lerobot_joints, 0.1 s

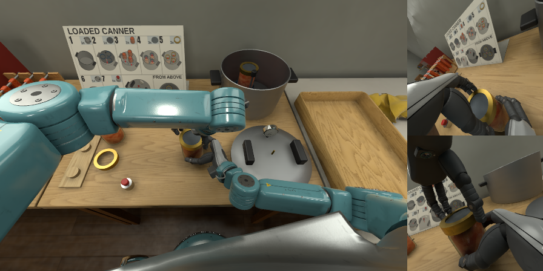R joints 22 36 -68 121 -39 -56 147, 431 -39 833, 48 76 -44, 85 -53 0, 66, tips 15 7 124, 24 88 125, 6 89 125. L joints 89 -6 -96 93 56 -115 139, 431 -39 905, 1 0 -100, -73 -68 -1, 85, tips 15 3 124, 24 -96 125, 6 -97 126. Torso joints 280. Base. Camera 149 -15 1323, 55 -12 -82, -21 -98 0
{"right_j1.pos": 21.5, "right_j2.pos": 36.0, "right_j3.pos": -67.6, "right_j4.pos": 120.6, "right_j5.pos": -38.6, "right_j6.pos": -56.0, "right_j7.pos": 147.2, "right_grip.pos": 69, "right_thumb_x.pos": 14.5, "right_thumb_y.pos": 7.0, "right_thumb_z.pos": 124.4, "right_index_x.pos": 23.7, "right_index_y.pos": 87.7, "right_index_z.pos": 125.4, "right_middle_x.pos": 6.3, "right_middle_y.pos": 89.2, "right_middle_z.pos": 125.3, "left_j1.pos": 88.7, "left_j2.pos": -6.4, "left_j3.pos": -95.7, "left_j4.pos": 93.1, "left_j5.pos": 56.2, "left_j6.pos": -115.4, "left_j7.pos": 138.7, "left_grip.pos": 88, "left_thumb_x.pos": 14.9, "left_thumb_y.pos": 3.0, "left_thumb_z.pos": 124.4, "left_index_x.pos": 23.9, "left_index_y.pos": -96.3, "left_index_z.pos": 125.4, "left_middle_x.pos": 5.9, "left_middle_y.pos": -97.1, "left_middle_z.pos": 125.6, "t1.pos": 279.6, "forward.pos": 0.0, "left.pos": 0.0, "turn_left.pos": 0.0}

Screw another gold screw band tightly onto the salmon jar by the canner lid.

{"right_j1.pos": 21.5, "right_j2.pos": 36.0, "right_j3.pos": -67.6, "right_j4.pos": 120.6, "right_j5.pos": -38.7, "right_j6.pos": -56.0, "right_j7.pos": 147.2, "right_grip.pos": 54, "right_thumb_x.pos": 15.9, "right_thumb_y.pos": 39.3, "right_thumb_z.pos": 119.4, "right_index_x.pos": 22.6, "right_index_y.pos": 72.7, "right_index_z.pos": 124.6, "right_middle_x.pos": 6.0, "right_middle_y.pos": 71.9, "right_middle_z.pos": 123.1, "left_j1.pos": 88.7, "left_j2.pos": -6.2, "left_j3.pos": -95.8, "left_j4.pos": 93.3, "left_j5.pos": 56.0, "left_j6.pos": -115.2, "left_j7.pos": 138.3, "left_grip.pos": 86, "left_thumb_x.pos": 14.9, "left_thumb_y.pos": 1.0, "left_thumb_z.pos": 124.4, "left_index_x.pos": 23.9, "left_index_y.pos": -94.3, "left_index_z.pos": 125.4, "left_middle_x.pos": 5.9, "left_middle_y.pos": -95.1, "left_middle_z.pos": 125.6, "t1.pos": 279.5, "forward.pos": 0.0, "left.pos": 0.1, "turn_left.pos": 0.0}
